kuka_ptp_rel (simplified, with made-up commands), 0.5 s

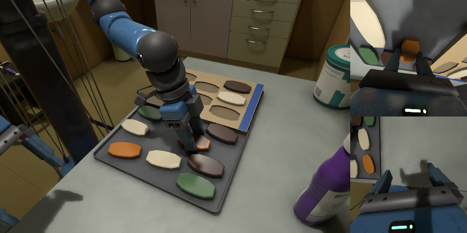R joints 0 2 112 15 -90 151, 521 -157 109, 38 26 -89, 54 -84 -1, 94. L joints -11 12 86 -11 -82 36, 572 161 26, 30 14 -94, -41 91 0, 43. Torso joints 787. Base. Camera 824 -90 417, -59 46 -67, 65 75 -6

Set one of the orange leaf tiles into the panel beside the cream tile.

R: PTP_REL {A1 -0.07, A2 0.00, A3 0.03, A4 -0.05, A5 -0.01, A6 0.06}
L: PTP_REL {A1 4.63, A2 -1.05, A3 7.43, A4 1.33, A5 -5.26, A6 -7.68}
L: GRIP(31.7)
